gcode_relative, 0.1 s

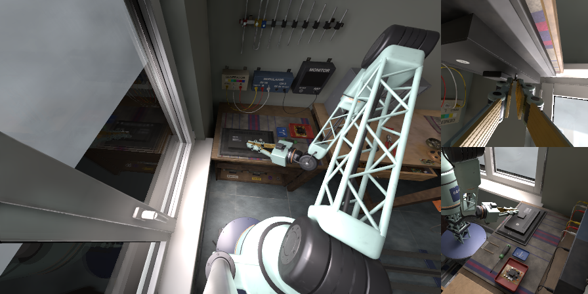R 594 71 92, 47 80 -37, -87 50 0, 8. Camera 49 217 882, 54 5 -84, 9 -100 0

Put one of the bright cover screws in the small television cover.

G91 G1 X-0.1 Y0.3 Z-1.4 A0.0 B0.0 C0.0 S0.0
